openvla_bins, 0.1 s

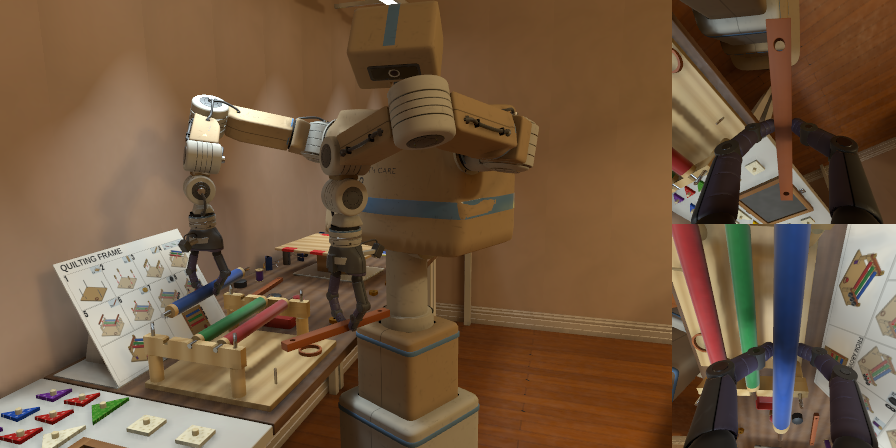R -294 151 1277, 5 97 22, -93 -4 38, 21, tips 0 -17 145, 0 20 146. L 22 181 1023, 3 98 18, 62 12 -78, 13, tips 0 14 145, 0 -15 146. Base. Camera 548, -3 -98 -18

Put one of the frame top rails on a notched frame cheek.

129 134 129 129 128 128 12 128 128 128 128 128 128 128 128 128 128 128 128 0 128 128 128 128 128 128 128 128 128
